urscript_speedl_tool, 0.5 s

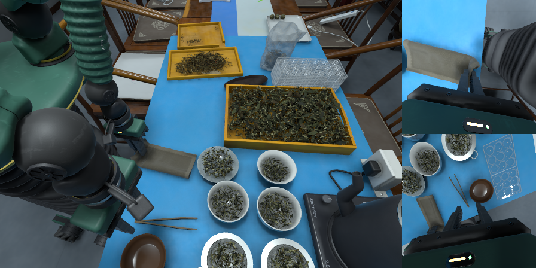R -155 430 117, 0 100 -1, -28 -1 -96, 40. L -225 579 367, 8 100 -2, -96 8 27, 7. Base. Camera 1358, -3 80 60, 100 4 0

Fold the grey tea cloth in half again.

speedl(in_tool([0.000, 0.000, 0.000, 0.00, 0.00, 0.00]), a=5) # right
rq_move(162) # right
speedl(in_tool([0.000, -0.122, -0.091, -0.35, 0.02, -0.02]), a=5) # left
rq_move(242) # left
set_base([0.000, 0.000, 0.000])
